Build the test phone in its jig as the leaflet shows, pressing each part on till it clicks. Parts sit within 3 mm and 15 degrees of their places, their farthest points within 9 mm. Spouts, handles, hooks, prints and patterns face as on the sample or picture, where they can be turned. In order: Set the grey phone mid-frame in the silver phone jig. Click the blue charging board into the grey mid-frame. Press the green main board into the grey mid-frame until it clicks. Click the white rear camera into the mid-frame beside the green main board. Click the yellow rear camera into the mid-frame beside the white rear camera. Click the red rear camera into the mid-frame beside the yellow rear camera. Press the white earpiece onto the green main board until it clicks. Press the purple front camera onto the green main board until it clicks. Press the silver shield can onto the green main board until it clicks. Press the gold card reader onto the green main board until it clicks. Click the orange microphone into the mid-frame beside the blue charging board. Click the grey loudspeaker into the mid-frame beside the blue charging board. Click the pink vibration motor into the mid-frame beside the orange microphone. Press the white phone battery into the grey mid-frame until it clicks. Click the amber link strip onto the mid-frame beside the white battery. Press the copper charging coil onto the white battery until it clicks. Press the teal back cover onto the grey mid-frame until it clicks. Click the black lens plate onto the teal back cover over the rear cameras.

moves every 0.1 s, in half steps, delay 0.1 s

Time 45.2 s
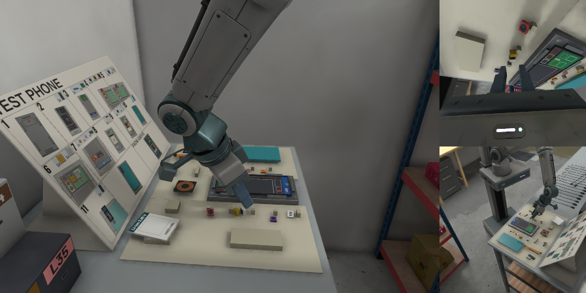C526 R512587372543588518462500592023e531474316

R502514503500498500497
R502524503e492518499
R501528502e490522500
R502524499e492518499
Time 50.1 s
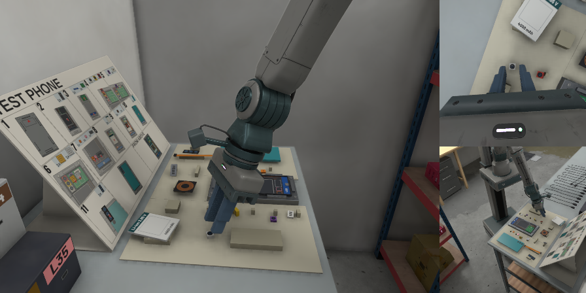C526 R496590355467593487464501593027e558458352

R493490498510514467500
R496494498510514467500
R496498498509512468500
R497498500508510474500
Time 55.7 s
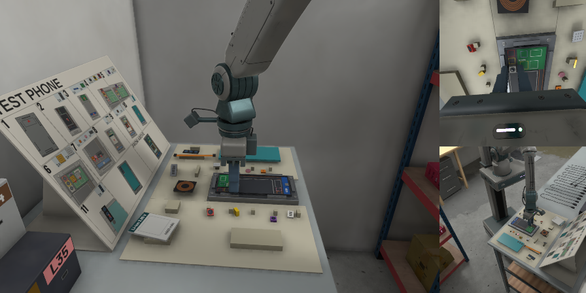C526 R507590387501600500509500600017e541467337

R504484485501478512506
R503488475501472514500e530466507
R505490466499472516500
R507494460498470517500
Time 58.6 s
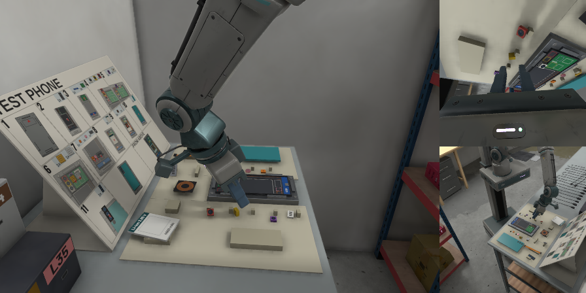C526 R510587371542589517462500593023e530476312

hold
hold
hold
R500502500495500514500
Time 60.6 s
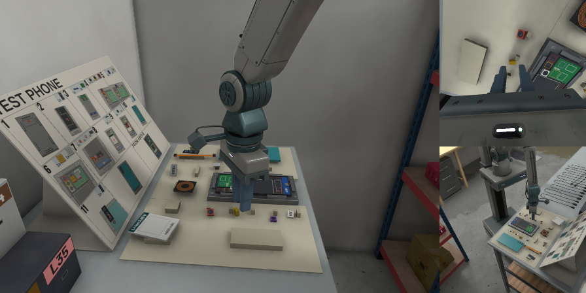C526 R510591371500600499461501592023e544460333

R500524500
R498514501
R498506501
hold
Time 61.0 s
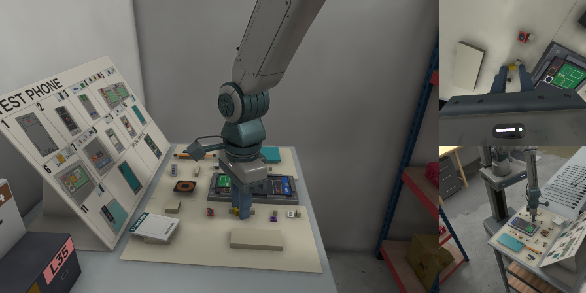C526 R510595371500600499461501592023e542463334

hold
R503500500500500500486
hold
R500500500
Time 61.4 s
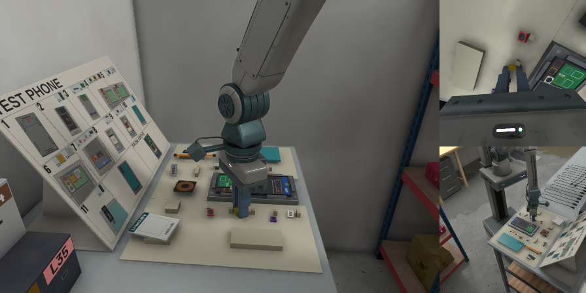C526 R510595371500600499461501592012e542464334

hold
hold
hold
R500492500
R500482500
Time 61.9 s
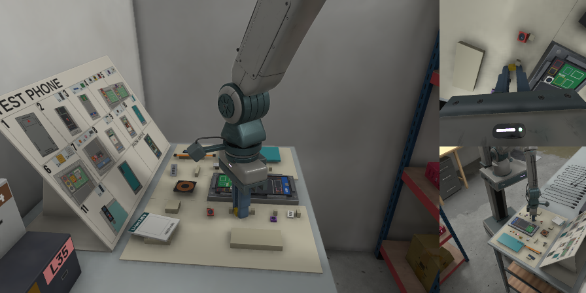C526 R510595371500600499461501592012e542464334

R500468500
R500458500502500499500
R498464497506500488500
R494476492511500474500
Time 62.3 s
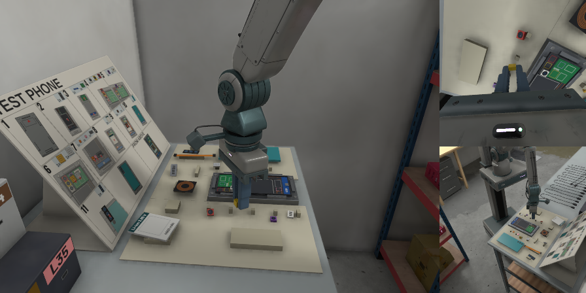C526 R510589371501600500461500592012e544460333

R489482488515502464500
R485480486517502462500e450544418
R484482485517500462500e453552425
R481490482515500464500e456560438
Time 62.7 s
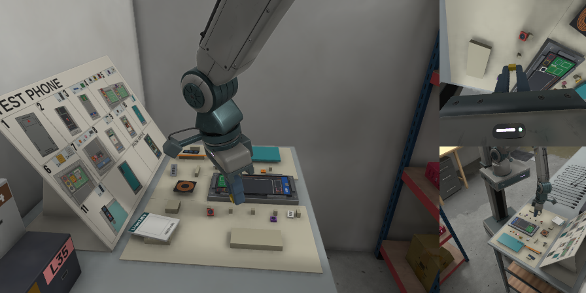C526 R508584369524597510461500592012e537465319

R480496480515500464500
R479498479517500462500
R479502479517500462500
R480506480515500464500
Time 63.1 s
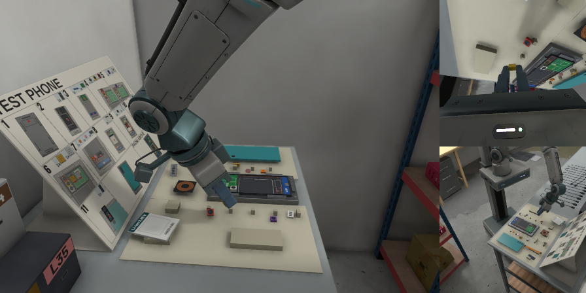C526 R504583365548586520461500592012e529478308

R482514483515502464500
R486518485515502464500
R490520487515500466500
R493516490511500472500
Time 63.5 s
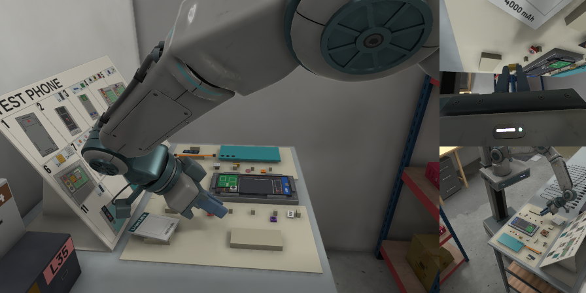C526 R500586362568568528462500593012e522496304

R498520497507500482500
R498526501
R501526502
R500520500
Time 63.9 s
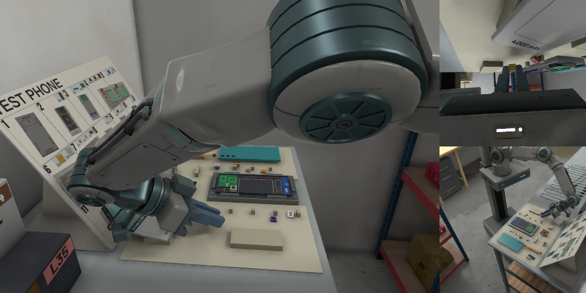C526 R499590361574559530462500593012e520508305

hold
R500504500500500500510
hold
hold
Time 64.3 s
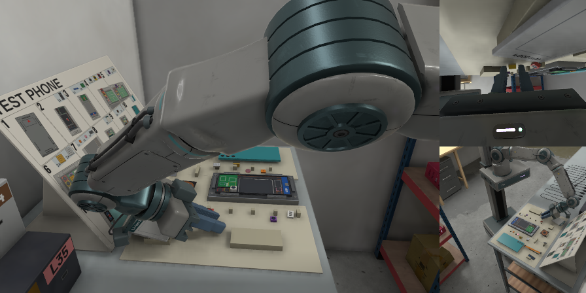C526 R499592361574559530462500593022e520510306

hold
hold
hold
R500484500
R500470500500500503500
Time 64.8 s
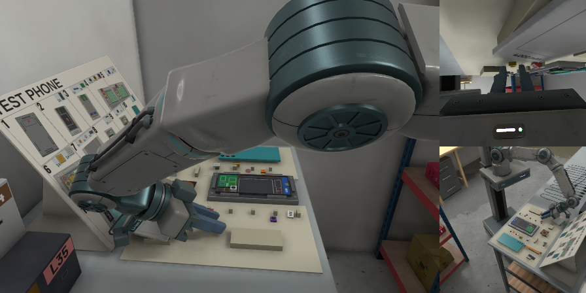C526 R499592361574559530462500593022e520510306

R500472500494500515500
R498486501489498526505
R497494500485498534500
R496496498485498536500e519422495
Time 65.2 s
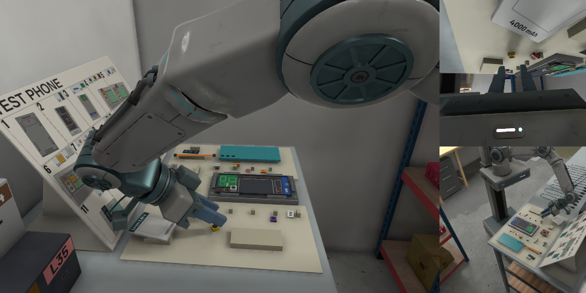C526 R499588361567569528461500592027e521501305

R494496499483500538500
R494496499485500536500
R493496498485498536500
R493498498485498536500
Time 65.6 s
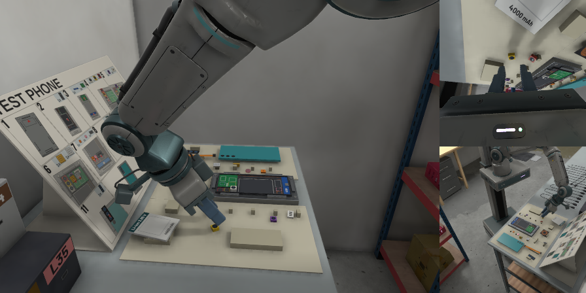C526 R498587361547586520461500592027e525485305

R493500498483498538500
R494504499482498536500
R494504499482500536500
R494502499484500535500
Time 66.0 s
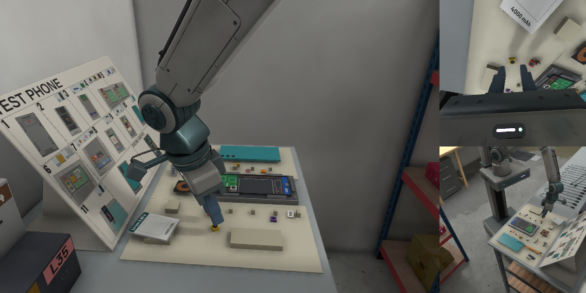C526 R497588360523597510459501591027e532472311

R496500501485498534500
R498500501487498530500
hold
R500500500498500507500
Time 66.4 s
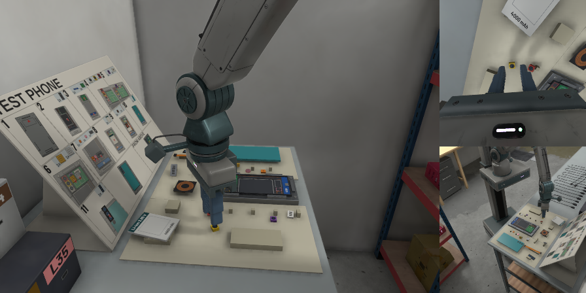C526 R496588360502600500459501591027e539463321

hold
hold
hold
hold
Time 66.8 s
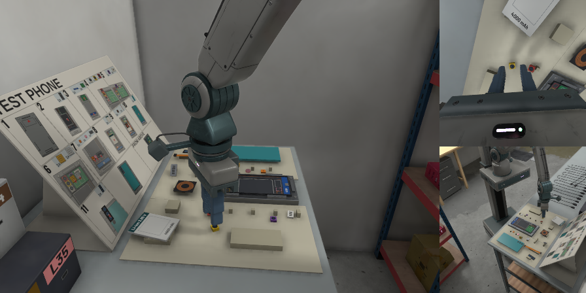C526 R496588360500600500459500591027e540462323

R499518498500500500496
R500534497498498501500
R500536497
R502522499
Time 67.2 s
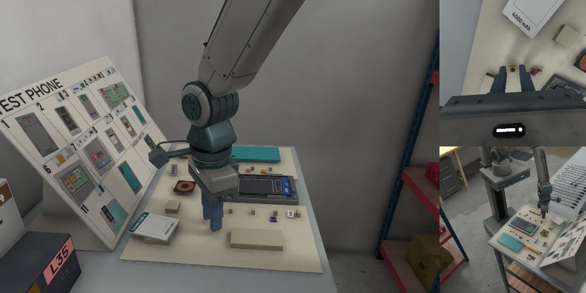C526 R496592360500600499458501591023e539464324

R499508498500500500500
R500504500
hold
hold
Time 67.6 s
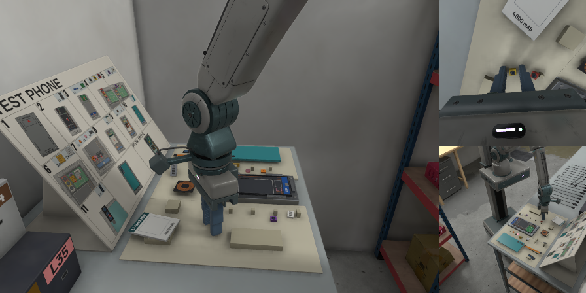C526 R496594360500600499458501591023e538466325

R500500500500500500477
hold
hold
hold
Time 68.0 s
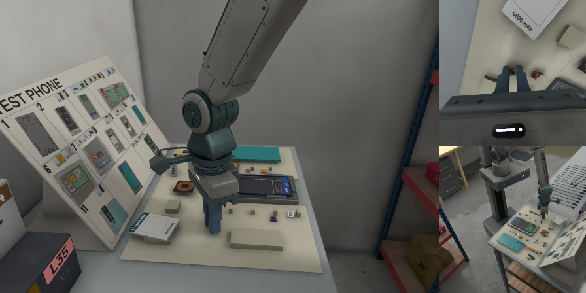C526 R496594360500600499458501591012e538466325

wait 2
R502482499
R502466503500502500500e509480486
R505456519500514500500
R507462540500528500500
R514476568499538498500
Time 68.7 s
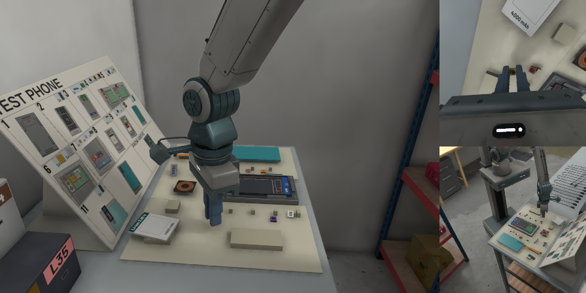C526 R496589361500600499461501592012e539463323

R520490585499542498500
R523500593500542500500
R522502591500540500500
R516506574500536500500
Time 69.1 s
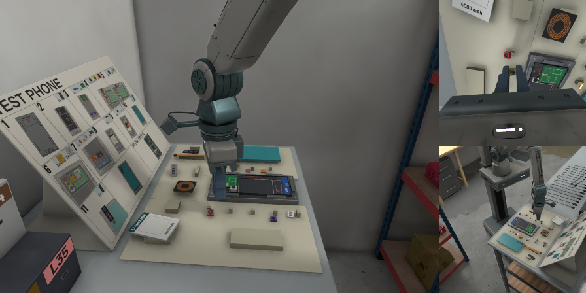C526 R500586376501600499488501599012e540465330

R512512552500532500500
R504510525500520500500
hold
hold
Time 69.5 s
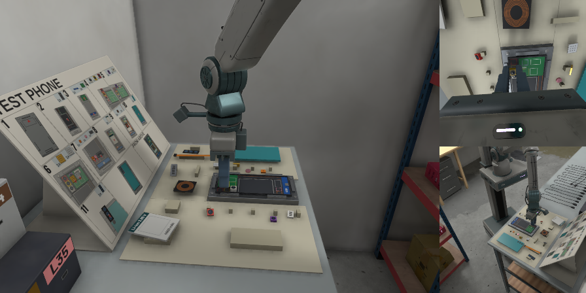C526 R502588387500600498509502600012e539469336

R500500500
hold
R500504500
R502510499
R503516500503500500500
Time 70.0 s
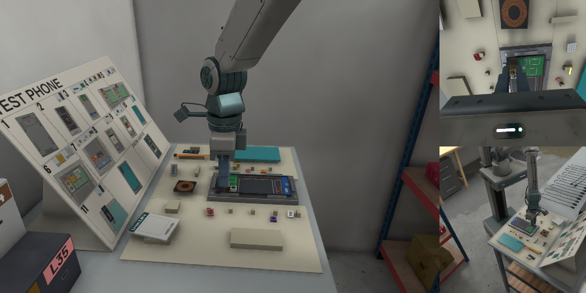C526 R502588387501600498510502600012e539469336

R501518502
R500518500
R500518500
R500518500
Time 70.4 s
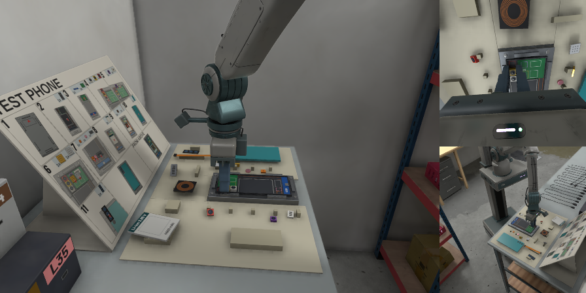C526 R502591388500600500510500600012e538471336

hold
R500514500
R502506499
R502500499499500498510e498500494
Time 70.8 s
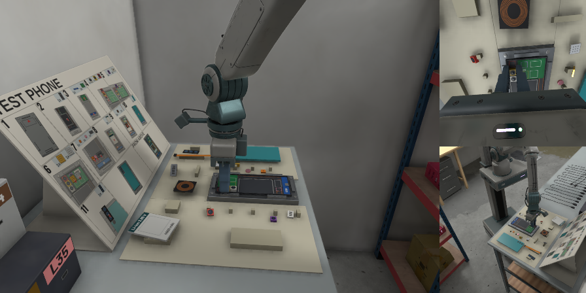C526 R502591388500600500510500600012e538471336

R502500499499500498505e496502495
Re498502497
R500500500
hold
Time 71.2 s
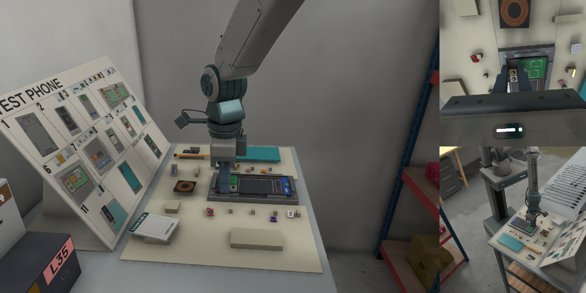C526 R502591387501600499510501600017e538471336

hold
R500488500
R500480500501502502500
R499480498501514504500
R498488494502526509510
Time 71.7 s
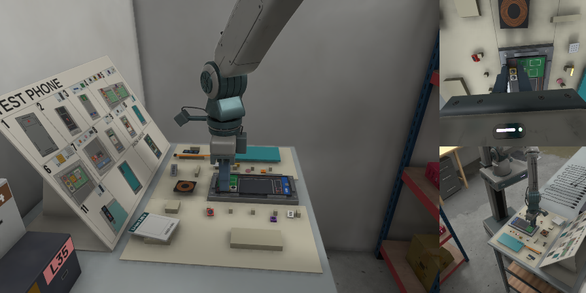C526 R502589387501600499510501599017e538470335

R497492490501536512500
R495492486502538513500
R495492484504538512500
R493492480506538511500
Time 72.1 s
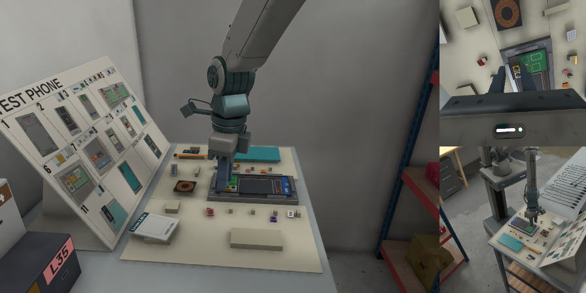C526 R502587386494600501531501595027e540466333

R493494478506538511500
R492496476506538511500
R492496476506540511500e493492458
R489496473507540510500
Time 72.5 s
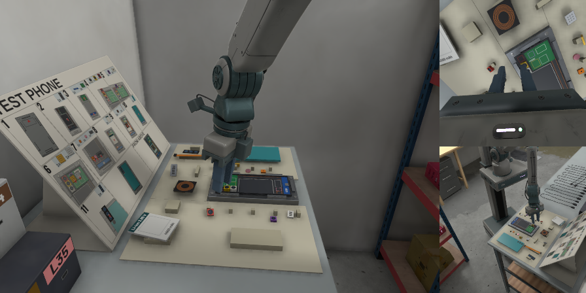C526 R500586382487599508555500584027e541463327

R490496470509538508500
R490498470509538508500
R489500473509538508500
R489502473508538507500
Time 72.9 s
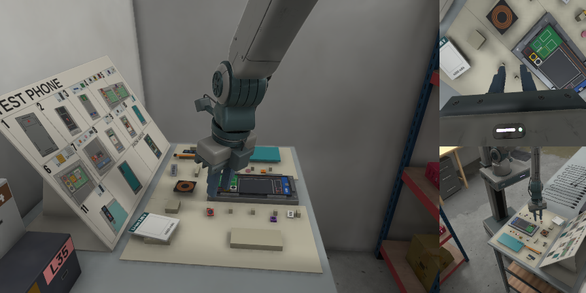C526 R498585376485597517575500566027e539462317

R489504473509538506500
R492504473511538504500
R492504476511538504500
R493504478511538504500
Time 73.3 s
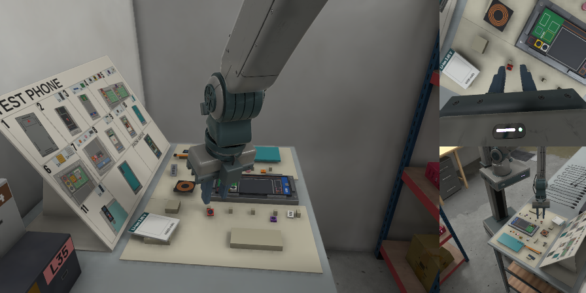C526 R496586371487595527590500543027e536465303

R492504483511538504500
R494504485512538503500
R496504488511536502500
R497502490511530502500
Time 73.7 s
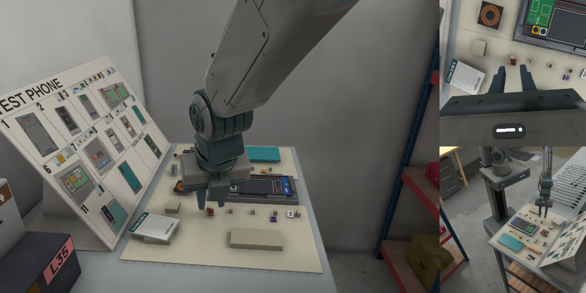C526 R495586367493592537598500518027e532475286

R498500494506518501500
hold
hold
hold
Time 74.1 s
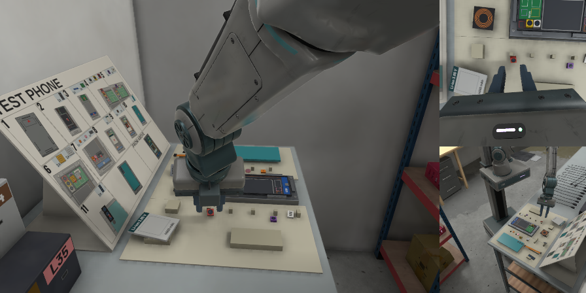C526 R495587366498591542600500504027e531483278

hold
R501506504500500500496
R502514509
R503528518
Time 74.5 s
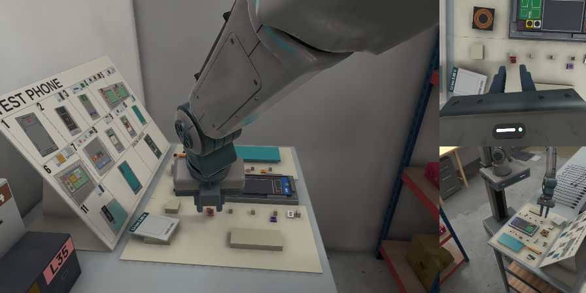C526 R495587366498591542600500504023e531483278

R501538522
R502532519e486524518
R501520512
hold
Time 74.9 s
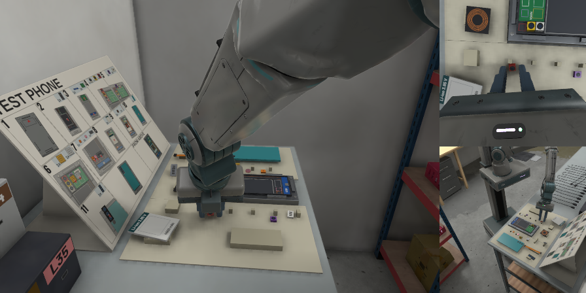C526 R495593370498591542600500504023e528486282

hold
hold
R500500500500500500477
hold
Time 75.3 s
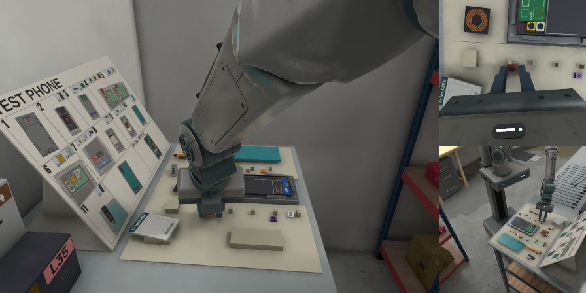C526 R495594370498591542600500504023e528487282

hold
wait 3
R500482500
R500468500500498500500
R501470502494486499500
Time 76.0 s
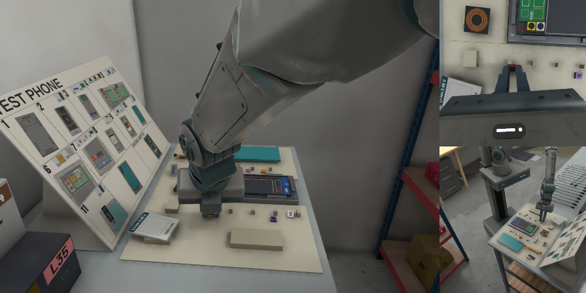C526 R495593370498591542600500504012e528487282

R504484505489472498500
R504488512485464496500
R504486515485462496500
R505486514484462495500
